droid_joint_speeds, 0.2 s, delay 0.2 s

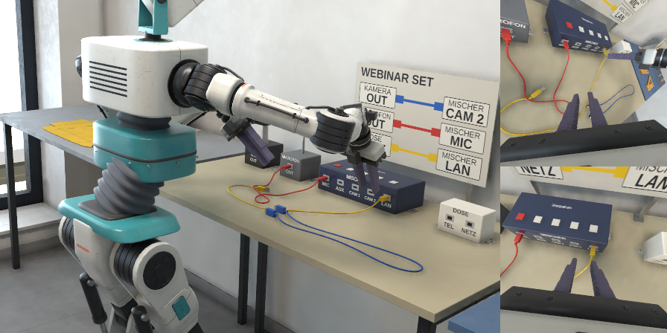R joints 57 67 -65 101 -116 59 36, 564 -358 88, 50 8 -86, 2 -100 -9, 34. L joints 28 10 -39 117 -138 84 54, 429 -79 128, 27 -66 -70, -17 -75 64, 22. Torso joints 354. Base. Camera -942 -1387 641, 68 68 -27, 72 -70 4

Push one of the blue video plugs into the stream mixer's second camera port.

[-0.18, 0.21, 0.13, 0.05, 1.03, -0.19, -0.79, 0.74, 0.22, 0.00, -0.22, -0.19, 0.21, -0.04, -0.60, 0.78, 0.000, 0.000, 0.000, 0.00]
